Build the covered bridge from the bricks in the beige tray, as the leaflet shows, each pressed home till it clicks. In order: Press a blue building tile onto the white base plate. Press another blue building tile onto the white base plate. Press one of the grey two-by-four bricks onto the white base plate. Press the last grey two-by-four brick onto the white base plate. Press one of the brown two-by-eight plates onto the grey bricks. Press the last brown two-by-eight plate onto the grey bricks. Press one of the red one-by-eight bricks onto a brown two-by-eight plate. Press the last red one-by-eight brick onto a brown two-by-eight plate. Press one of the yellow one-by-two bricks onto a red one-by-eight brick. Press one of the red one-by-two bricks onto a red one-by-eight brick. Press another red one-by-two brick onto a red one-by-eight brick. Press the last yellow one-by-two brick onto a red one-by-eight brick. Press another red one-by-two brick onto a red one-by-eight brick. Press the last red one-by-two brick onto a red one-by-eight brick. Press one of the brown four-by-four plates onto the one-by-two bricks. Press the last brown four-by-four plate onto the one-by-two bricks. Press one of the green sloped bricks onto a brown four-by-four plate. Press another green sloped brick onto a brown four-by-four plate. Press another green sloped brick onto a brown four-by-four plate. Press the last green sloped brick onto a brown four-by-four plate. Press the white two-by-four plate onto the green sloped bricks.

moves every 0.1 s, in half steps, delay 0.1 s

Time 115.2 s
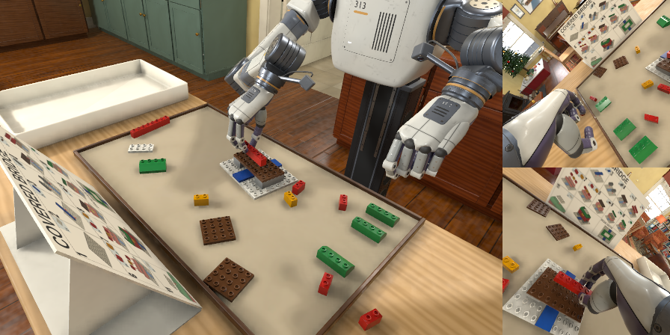C536 R502610418500600501417500444011t515534624i523559625m506559625r490542556l478542551e497599501 L567585363500600500583500556015t517474606i517432608m506457574r490460566l478461559e669551382

R504518475e488478489
R502514490e486484502
Re488492505
hold
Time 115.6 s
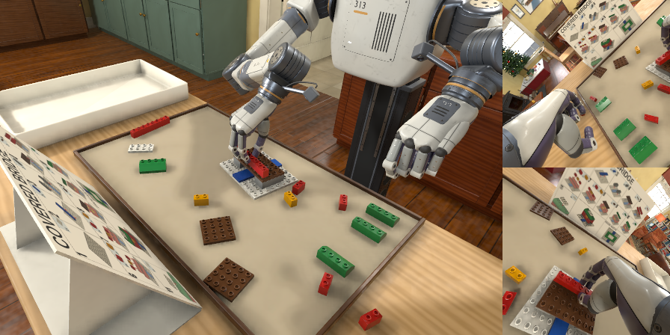C536 R502613414500600501417500445011t515534624i523559625m506559625r490542556l478542551e494596500 L567585363500600500583500556015t517474606i517432608m506457574r490460566l478461559e669551382

hold
R500500500
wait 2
R500502500
R500506503497502503500
R500510503494502503500
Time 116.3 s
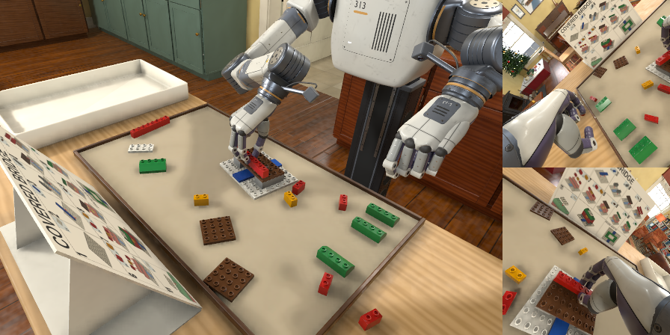C536 R502613414499600500416500445011t515534624i523559625m506559625r490542556l478542551e494596500 L567585363500600500583500556015t517474606i517432608m506457574r490460566l478461559e669551382

R500510503
R499508501497500503500
R499506501499500501500
hold
